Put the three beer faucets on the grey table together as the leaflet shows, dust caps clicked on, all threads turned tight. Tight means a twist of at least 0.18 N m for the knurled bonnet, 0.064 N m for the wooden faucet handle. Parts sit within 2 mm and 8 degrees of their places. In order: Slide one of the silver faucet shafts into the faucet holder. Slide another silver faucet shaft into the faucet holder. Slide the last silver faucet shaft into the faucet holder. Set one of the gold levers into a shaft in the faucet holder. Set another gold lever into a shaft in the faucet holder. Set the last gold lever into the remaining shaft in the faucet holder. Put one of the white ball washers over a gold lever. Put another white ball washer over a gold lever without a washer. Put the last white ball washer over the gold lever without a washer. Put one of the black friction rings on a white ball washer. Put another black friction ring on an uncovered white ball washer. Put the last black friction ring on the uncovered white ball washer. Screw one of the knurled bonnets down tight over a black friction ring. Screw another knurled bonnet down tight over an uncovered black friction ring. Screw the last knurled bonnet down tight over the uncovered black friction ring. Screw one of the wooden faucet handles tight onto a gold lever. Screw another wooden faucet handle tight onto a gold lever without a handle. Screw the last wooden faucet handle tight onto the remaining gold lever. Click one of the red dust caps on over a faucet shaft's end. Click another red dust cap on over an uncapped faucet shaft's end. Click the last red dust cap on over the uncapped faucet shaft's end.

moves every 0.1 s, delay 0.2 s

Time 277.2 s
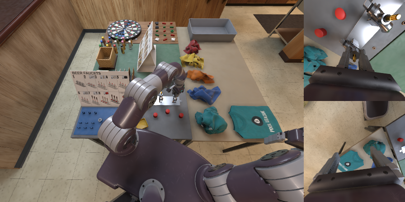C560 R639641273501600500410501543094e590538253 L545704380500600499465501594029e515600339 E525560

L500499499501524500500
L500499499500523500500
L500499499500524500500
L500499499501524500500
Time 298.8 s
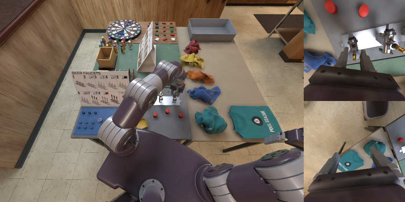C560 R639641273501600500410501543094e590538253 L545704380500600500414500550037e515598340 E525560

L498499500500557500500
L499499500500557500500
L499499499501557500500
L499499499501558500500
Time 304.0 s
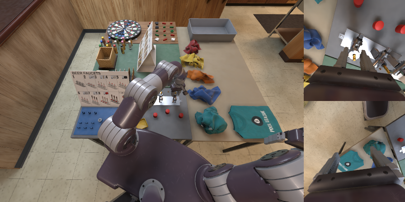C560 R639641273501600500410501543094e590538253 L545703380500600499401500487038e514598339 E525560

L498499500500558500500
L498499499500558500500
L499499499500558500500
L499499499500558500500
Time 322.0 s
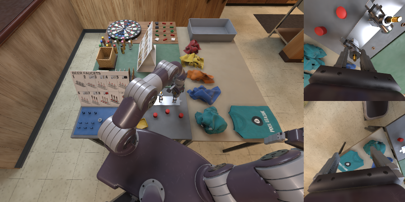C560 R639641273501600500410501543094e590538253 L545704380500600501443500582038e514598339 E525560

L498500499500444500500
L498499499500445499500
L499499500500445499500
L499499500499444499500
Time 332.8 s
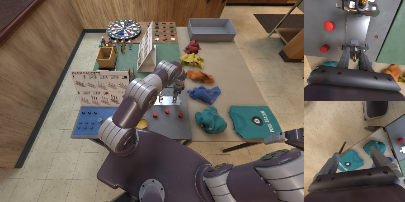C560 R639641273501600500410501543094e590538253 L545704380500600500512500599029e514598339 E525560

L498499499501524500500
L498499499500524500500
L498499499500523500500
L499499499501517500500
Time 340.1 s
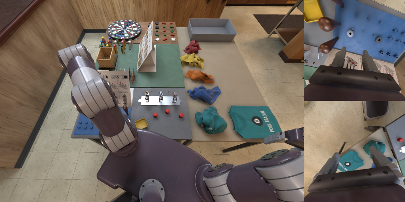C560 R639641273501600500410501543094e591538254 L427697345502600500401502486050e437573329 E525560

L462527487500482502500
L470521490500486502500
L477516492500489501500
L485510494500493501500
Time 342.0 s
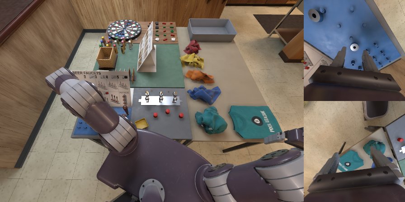C560 R639641273501600500410501543094e591538254 L401716337501600500417500444050e417592324 E525560

L500523499
L500522499500500501500
L500516499
L500509499
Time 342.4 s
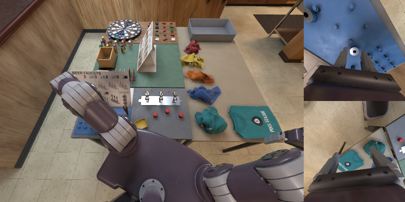C560 R639641273501600500410501543094e591538254 L402724336501600499417500444041e416599325 E525560

L500503499
hold
hold
L500499499501500500483
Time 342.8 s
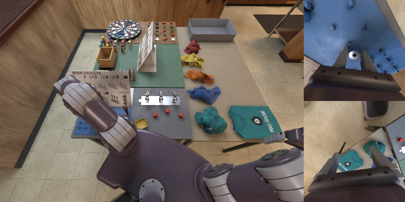C560 R639641273501600500410501543094e591538254 L402728336500600499417500444041e416604325 E525560

hold
hold
hold
hold
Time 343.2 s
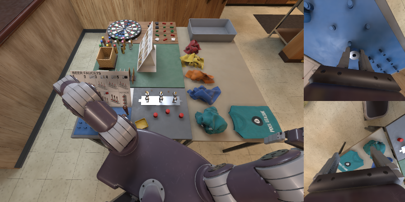C560 R639641273501600500410501543094e591538254 L402728336500600500417500444029e416604325 E525560

hold
L501488500
L504476502
L515469506500502500500
L528466510499505500500
L538462514499506500500
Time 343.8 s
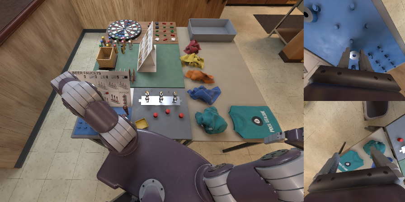C560 R639641273501600500410501543094e591538254 L403722337500600500417500444029e417599325 E525560

L544459516500507499500
L546458517500507499500
L547460517499507499500
L550465519499507498500
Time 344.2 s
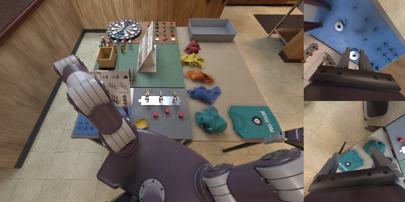C560 R639641273501600500410501543094e591538254 L419705344498600500412499452029e429582329 E525560

L553473520500507498500
L556481522500507498500
L558489523500507498500
L559495523500507499500
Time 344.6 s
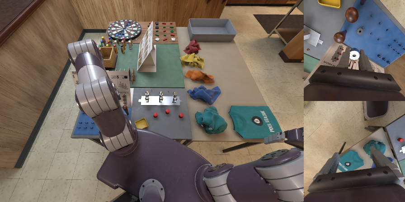C560 R639641273501600500410501543094e591538254 L441691352498600500408498462029e447568332 E525560

L560498523500507499500
L560500523501507498500
L560501523501507498500
L558501522500507498500
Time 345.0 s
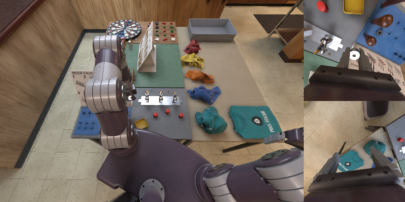C560 R639641273501600500410501543094e590538254 L466689363498600499404498472029e466567336 E525560

L557501521500507498500
L551501519500506499500
L544501517500505499500
L534501513501504499500
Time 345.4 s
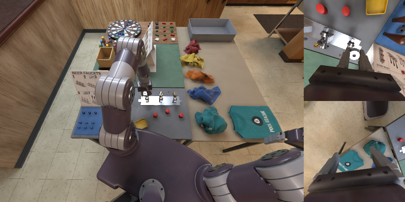C560 R639641273501600500410501543094e590538253 L490690372499600499402499482029e482571340 E525560

L525500509501503499500
L515500506
L508500503500501499500
hold
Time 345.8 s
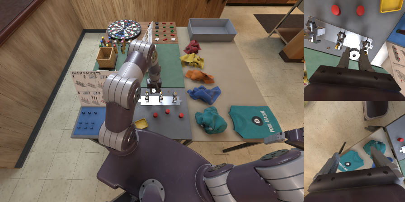C560 R639641273501600500410501543094e590538253 L504691378499600500401499487029e491575341 E525560

L500499499
L499499499
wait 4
L498499499
hold
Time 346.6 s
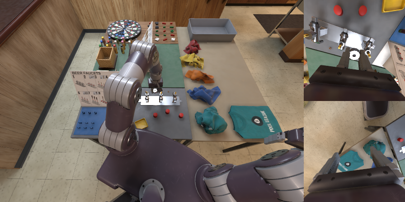C560 R639641273501600500410501543094e590538253 L505691378500600500401499487029e492576341 E525560

hold
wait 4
L507500501
L517500502
L523500502
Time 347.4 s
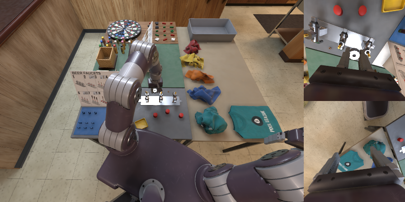C560 R639641273501600500410501543094e590538253 L505691378500600500401499487029e492576341 E525560

L524501502
L518505501
L511509500
L505510500
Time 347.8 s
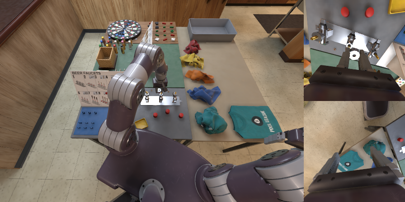C560 R639641273501600500410501543094e590538253 L514692380499600500401499487029e497579341 E525560

L500508500
L499504500500500499500
hold
hold
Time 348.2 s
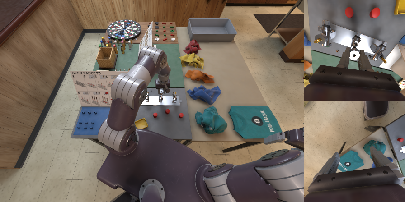C560 R639641273501600500410501543094e590538253 L518696380499600500401499487029e500583342 E525560

hold
L499501499
L499504499
L499505499
L499505499
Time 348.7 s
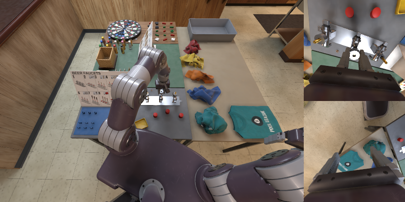C560 R639641273501600500410501543094e590538253 L518696380500600500401500487029e500583342 E525560

L499505499
L499504500
L499504500
L499505500
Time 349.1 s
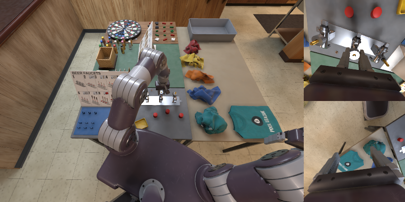C560 R639641273501600500410501543094e590538253 L518699380500600499401500487029e500585343 E525560

L499505499
L498504499
L499504499
L499504499
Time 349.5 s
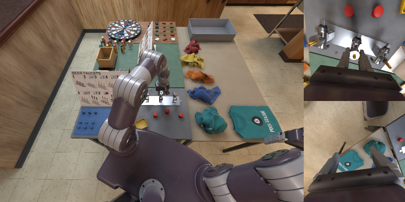C560 R639641273501600500410501543094e590538253 L518702380500600500401500487029e500587343 E525560

L499502499
hold
hold
L499502499500523500500
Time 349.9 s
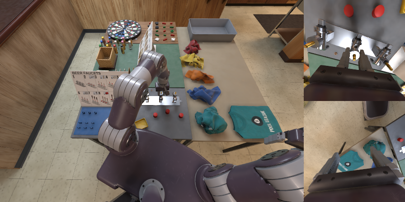C560 R639641273501600500410501543094e590538254 L518703380500600500401500487029e500588344 E525560

L499502499500545500500
L498502499500553500500
L499502500501554500500
L499502500501554501500
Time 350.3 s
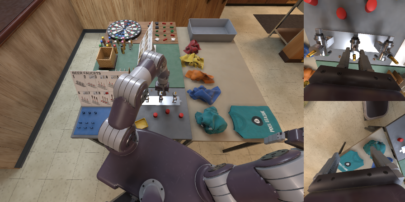C560 R639641273501600500410501543094e590538254 L518703380500600500402500520029e501588344 E525560

L499502500500554501500
L499502500500554501500
L499502500501554501500
L499502500501555500500
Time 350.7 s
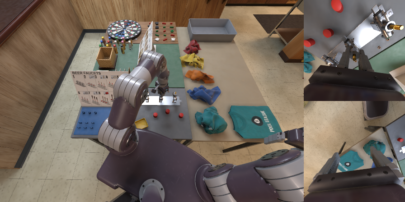C560 R639641273501600500410501543094e590538254 L518703380500600500448500585029e500589344 E525560

L499502499500554500500
L499502499501553501500
L499502499501554501500
L500502499500554500500
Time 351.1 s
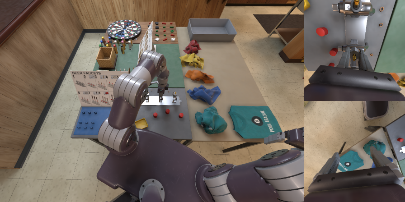C560 R639641273501600500410501543094e590538254 L517703380500600500527500596029e500589344 E525560

L500502499500554500500
L500502499501554500500
L500502499501553500500
L499502499500544501500
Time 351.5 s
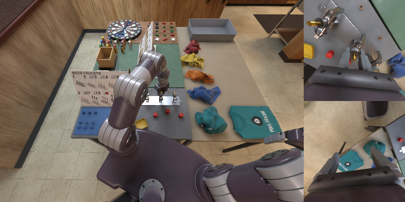C560 R639641273501600500410501543094e590538254 L518703381500600500588500547029e500589344 E525560

L499502499500533501510
L499502499500519500509
L499500499500503500500
L499498499500477500500
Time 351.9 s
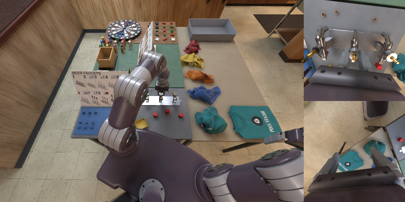C560 R639641273501600500410501543094e590538254 L518703381500600500599500483039e500589344 E525560

L499499499500455499500
L499499499500446499500
L499499499500445500500
L499499500500444500500
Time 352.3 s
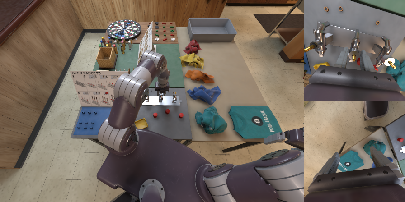C560 R639641273501600500410501543094e590538253 L518704380500600500599500513038e500589344 E525560

L499500499500443500500
L499499499500444499500
L499499499500444499500
L499499499500444500500
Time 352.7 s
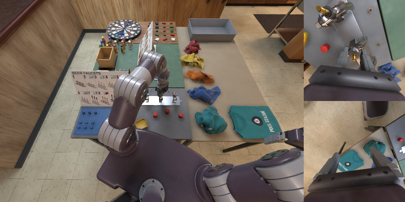C560 R639641273501600500410501543094e590538253 L518704380500600500556500583038e500589344 E525560

L499500499499444500500
L499500500500445499500
L499499500500444499500
L499499499500444499500
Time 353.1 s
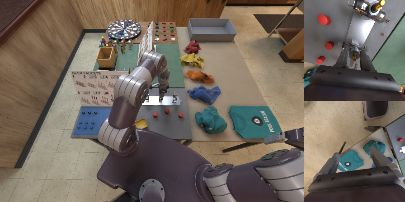C560 R639641273501600500410501543094e590538253 L518704380500600500474500596038e501589344 E525560

L499499499500444499500
L499499499500444499500
L499499499499445499500
L499500499499445499500
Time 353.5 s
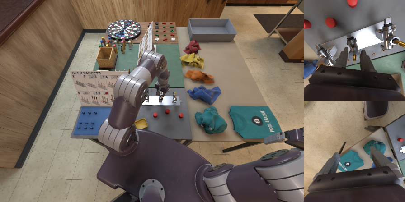C560 R639641273501600500410501543094e590538253 L518704380500600500410500543038e500589344 E525560

L499500499500445500500
L499499499500444500500
L499499499500444499500
L498499500500444499500
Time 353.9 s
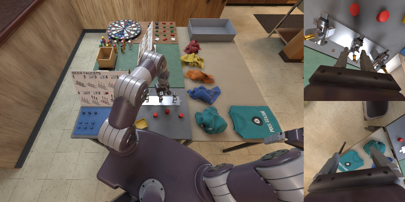C560 R639641273501600500410501543094e590538253 L518704380500600500408500461038e501589344 E525560

L498499500500445499500
L499499499500444499500
L499499499500444500500
L499499499500444500500
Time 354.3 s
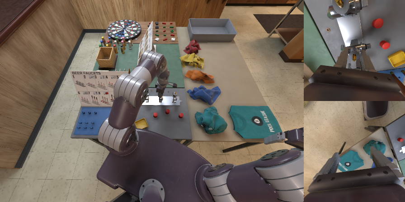C560 R639641273501600500410501543094e590538253 L517704380500600500469500405038e500589344 E525560

L500499499500446499500
L499499499500454499500
L499500499500467500486
L499500500500481500500
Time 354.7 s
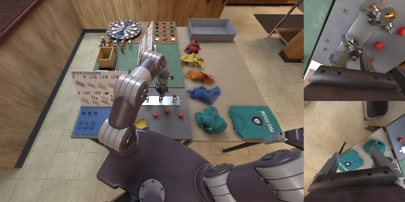C560 R639641273501600500410501543094e590538253 L518704380500600500551500414038e500589344 E525560

hold
hold
L499500499500524500500
L499500499500548500500
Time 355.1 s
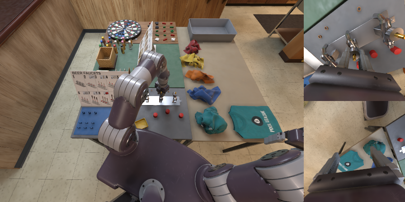C560 R639641273501600500410501543094e590538253 L518704380500600500576500435029e501589344 E525560

L499500499500556501500
L499500499500555501500
L499500499501555500500
L500500499501557500500
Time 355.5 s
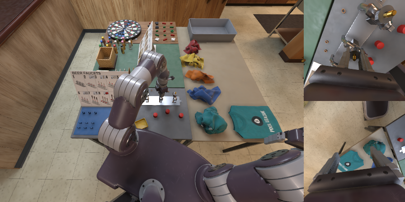C560 R639641273501600500410501543094e590538253 L518704380500600500528500404029e501589344 E525560

L499500499500555500500
L499500499500556500500
L499500498500556501500
L499500498500555501500
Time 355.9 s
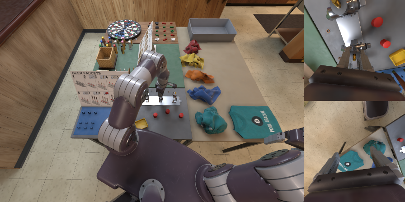C560 R639641273501600500410501543094e590538253 L518704380500600500446500416029e501589344 E525560

L499500498500555500500
L499500498500555500500
L499500498500556501500
L499500498501556501500
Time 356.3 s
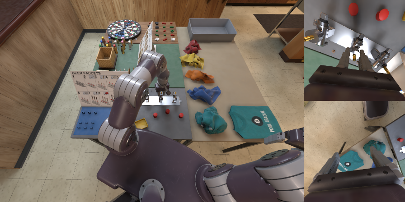C560 R639641273501600500410501543094e590538253 L518704380500600500401500485029e500589344 E525560

L499500498501556501500
L499499498500556501500
L499499498500556501500
L499499498500556501500
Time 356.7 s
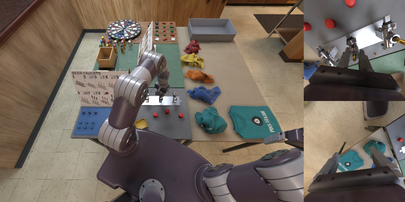C560 R639641273501600500410501543094e590538253 L518704380500600500424500565029e500589344 E525560

L498499498500556501500
L498499499501556501500
L499499499501556501500
L499499499501557500500
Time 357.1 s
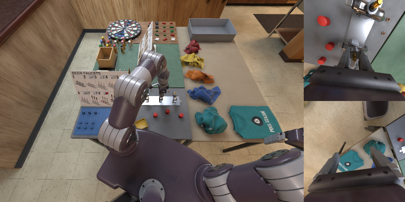C560 R639641273501600500410501543094e590538253 L518704380500600499498501600029e500589344 E525560

L499499499500556500500
L499499499501556500500
L499499499501555500500
L499499499500554500500
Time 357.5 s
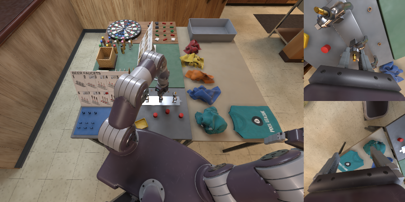C560 R639641273501600500410501543094e590538253 L518704380500600500575500566029e501589344 E525560

L499499499500546500500
L499499499501533500510
L499499499501519500508
L499499499500503500500
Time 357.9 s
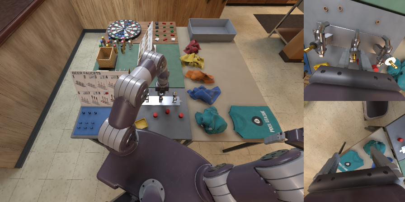C560 R639641273501600500410501543094e590538253 L518704380500600499600500495029e500589344 E525560

L499500500500477500500
L499500500500455500500
L499499500500446500500
L499499499500444499500
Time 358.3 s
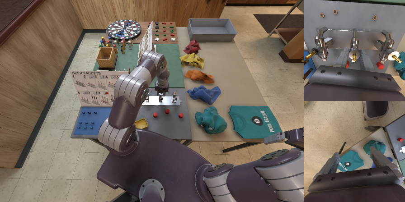C560 R639641273501600500410501543094e590538253 L518704380500600500600500502037e501589344 E525560

L499499499500443499500
L499499499499443500500
L499499500499444500500
L499499500500444499500
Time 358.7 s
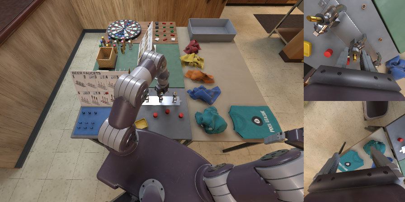C560 R639641273501600500410501543094e590538253 L518704380500600500572500569037e500589344 E525560

L499499499500444499500
L499499499500444500500
L499499499500444500500
L499499499500444499500
